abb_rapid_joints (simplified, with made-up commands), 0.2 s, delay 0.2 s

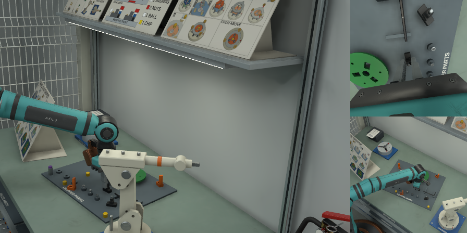R joints 43 4 103 0 73 -129, 520 -427 41, 0 0 -100, -100 6 0, 16. Base. Camera -455 -1405 797, 78 54 -33, 58 -81 4
MoveAbsJ [42.9,3.9,102.6,0.0,73.3,-129.2], v10, fine, tool0;
g_MoveTo 15.6;
Set_base [0.0,0.0,0.0];

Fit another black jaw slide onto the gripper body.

MoveAbsJ [43.0,3.7,101.2,0.0,75.0,-129.7], v30, fine, tool0;
g_MoveTo 0.1;
Set_base [0.1,0.1,0.0];
